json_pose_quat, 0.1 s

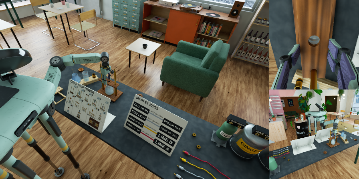R 713 -266 170, 0 0 -100, -94 35 0, 57. Base. Camera -277 -674 1073, 71 10 -69, 19 -98 5
{"arm": {"position": [0.713, -0.266, 0.170], "rotation": [0.001, -0.572, 0.820, 0.001], "gripper": 0.057}, "base": [0.000, 0.000, 0.000]}

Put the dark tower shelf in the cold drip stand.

{"arm": {"rotation": [0.000, -0.571, 0.821, 0.002], "gripper": 0.072}}
